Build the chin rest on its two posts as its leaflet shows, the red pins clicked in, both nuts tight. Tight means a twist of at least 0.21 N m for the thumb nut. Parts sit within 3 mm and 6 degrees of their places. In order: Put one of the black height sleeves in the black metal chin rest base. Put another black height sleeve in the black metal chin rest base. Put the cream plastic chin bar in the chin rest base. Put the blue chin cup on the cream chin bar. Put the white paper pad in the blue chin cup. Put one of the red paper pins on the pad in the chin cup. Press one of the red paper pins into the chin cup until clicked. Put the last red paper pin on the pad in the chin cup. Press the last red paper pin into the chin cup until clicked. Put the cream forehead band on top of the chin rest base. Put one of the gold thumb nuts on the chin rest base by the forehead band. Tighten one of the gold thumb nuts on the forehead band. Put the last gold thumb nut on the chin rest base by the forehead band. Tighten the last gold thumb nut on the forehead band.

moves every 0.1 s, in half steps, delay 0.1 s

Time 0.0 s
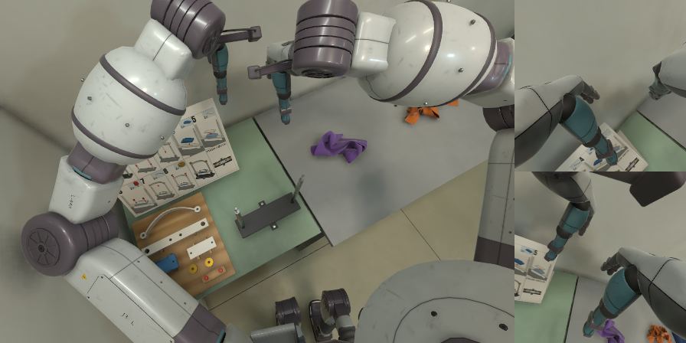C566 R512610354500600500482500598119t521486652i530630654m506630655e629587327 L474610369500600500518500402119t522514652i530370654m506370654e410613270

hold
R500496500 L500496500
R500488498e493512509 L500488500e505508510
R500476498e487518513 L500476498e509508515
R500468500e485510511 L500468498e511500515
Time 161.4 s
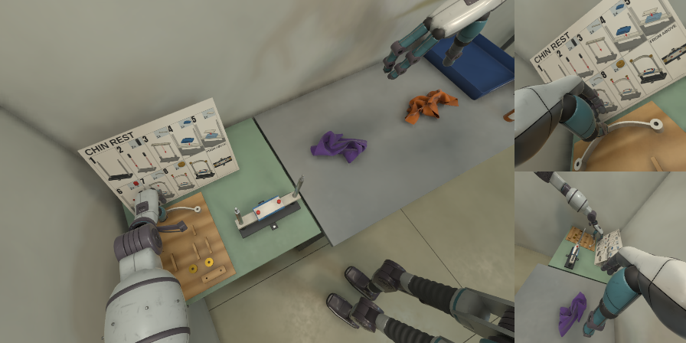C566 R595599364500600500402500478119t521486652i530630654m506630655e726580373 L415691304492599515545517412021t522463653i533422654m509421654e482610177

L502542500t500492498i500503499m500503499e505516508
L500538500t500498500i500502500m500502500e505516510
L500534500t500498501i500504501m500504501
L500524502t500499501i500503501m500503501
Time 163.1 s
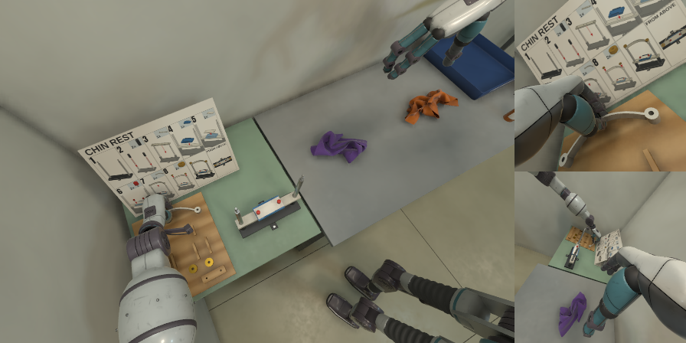C566 R595599364500600500402500478119t521486652i530630654m506630655e726580373 L416701304491599515546517413000t522452653i534434655m509433654e483614179

L506432497
L516416495
L523402488e492452457
L531400485500500500500e494450454
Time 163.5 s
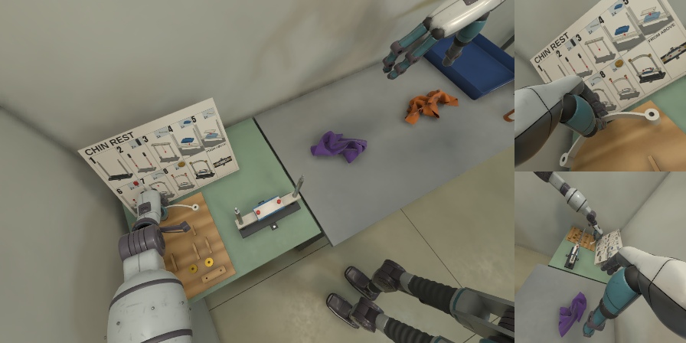C566 R594599364500600500402500478119t521486652i530630654m506630655e726580373 L417685303491598515546518413000t522452653i534434655m509433654e482607171

L533396485e498454454
L533394487e500456458
L535398487e501458462
L539398487e503462464
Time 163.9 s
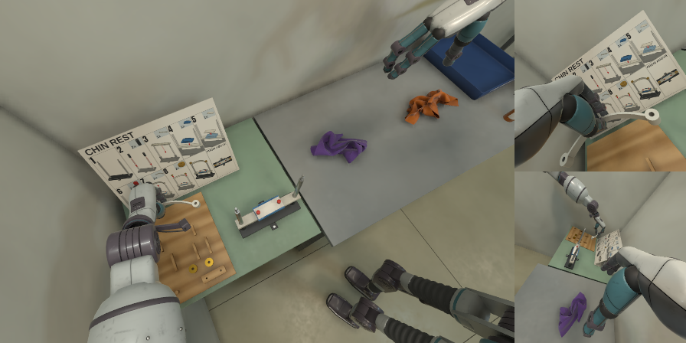C566 R595599364500600500402500478119t521486652i530630654m506630655e726580373 L425663300490598515546518413000t522452653i534434655m509433654e482597162

L551402491e503464468
L564410494e504468472
L578426501e502474480
L587438506
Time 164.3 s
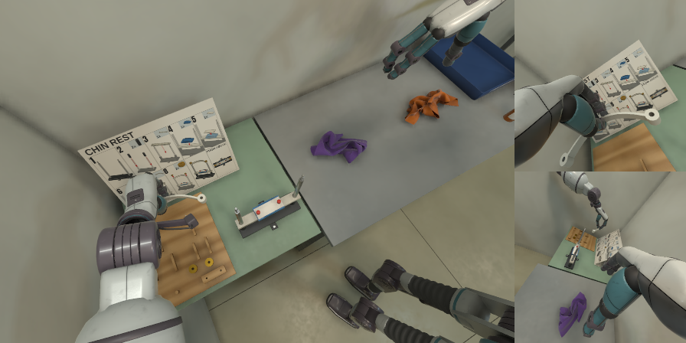C566 R595599364500600500402500478119t521486652i530630654m506630655e726580373 L437643297490598515546518413000t522452653i534434655m509433654e482590155

L597452511
L604464515
L606472517
L606478521e495494514
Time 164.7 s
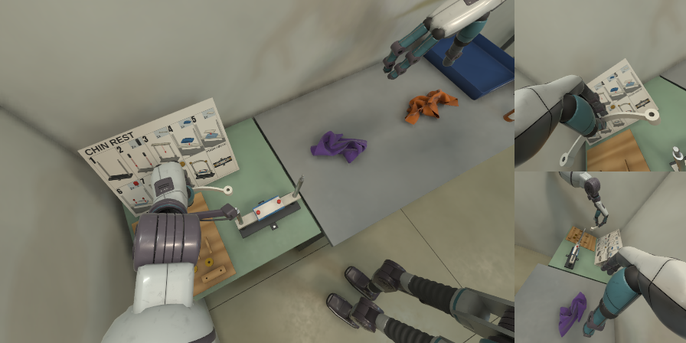C566 R595599364500600500402500478119t521486652i530630654m506630655e726580373 L458633300490598515546518413000t522452653i534434655m509433654e482589155

L608488523e492496525
L609496525e491504533
L605508527e490514541
L599508529e490514547
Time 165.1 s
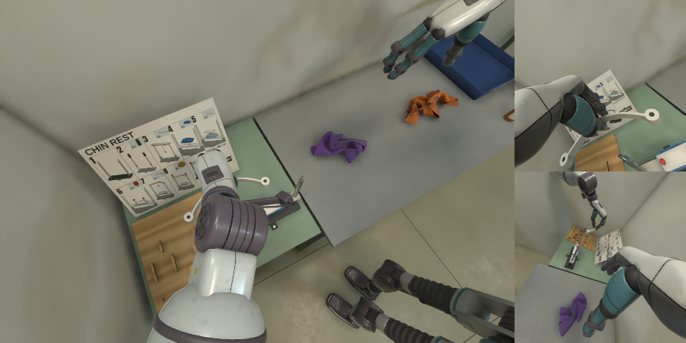C566 R595599364500600500402500478119t521486652i530630654m506630655e726580373 L481631305490598515546518413000t522452653i534434655m509433654e481590161

L587514526e492514547
L570512524e494514543
L550512516e495512533
L533510511e496508522
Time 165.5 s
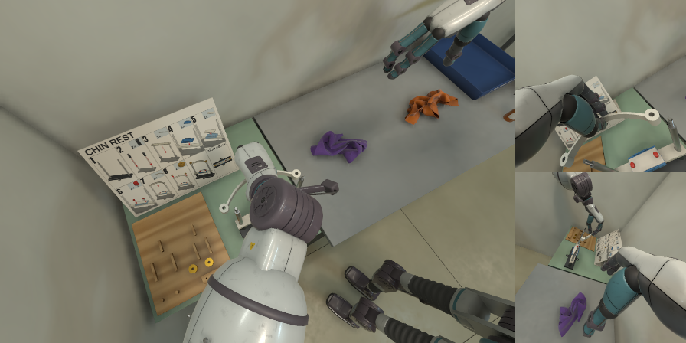C566 R595599364500600500402500478119t521486652i530630654m506630655e726580373 L498634311490598515546518413000t522452653i534434655m509433654e479593170

L516504505
hold
hold
hold
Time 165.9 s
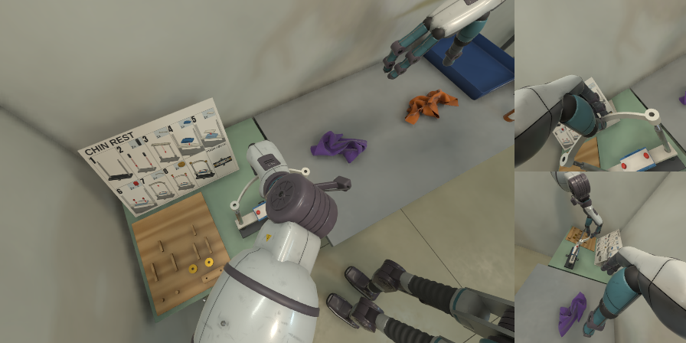C566 R595599364500600500402500478119t521486652i530630654m506630655e726580373 L501635311490598515546518413000t522452653i534434655m509433654e479593172

hold
L498504502496500498500
L498508502492498497500
L498508502
